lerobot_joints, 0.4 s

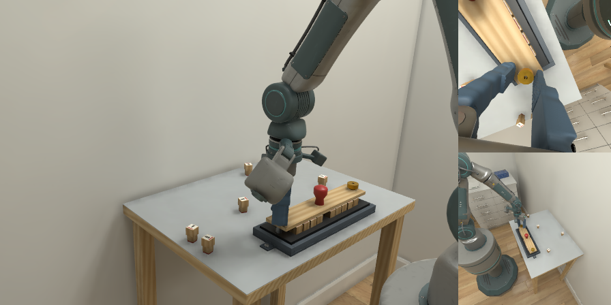R joints 4 17 132 0 31 -40, 417 -27 65, 0 0 -100, -58 81 0, 35. Torso joints 109. Camera -35 643 494, 63 -70 -34, -74 -67 2
{"j1.pos": 4.2, "j2.pos": 16.7, "j3.pos": 131.7, "j4.pos": 0.4, "j5.pos": 31.3, "j6.pos": -40.2, "grip.pos": 39, "t1.pos": 109.4}

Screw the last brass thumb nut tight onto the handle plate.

{"j1.pos": 6.2, "j2.pos": 16.4, "j3.pos": 132.3, "j4.pos": 0.4, "j5.pos": 31.4, "j6.pos": -95.1, "grip.pos": 39, "t1.pos": 109.4}
